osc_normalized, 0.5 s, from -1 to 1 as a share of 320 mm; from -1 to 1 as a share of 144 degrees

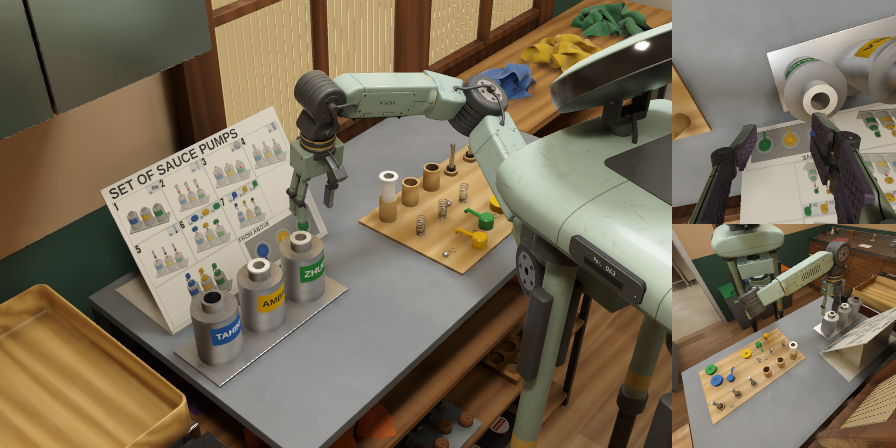R 590 277 185, 15 2 -99, -4 100 1, 56. Base. Camera -486 831 1042, 70 -39 -60, -50 -86 -3

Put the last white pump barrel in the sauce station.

[0.149, -0.391, -0.027, -0.004, 0.000, -0.166, 0.07, 0.000, 0.000, 0.000]
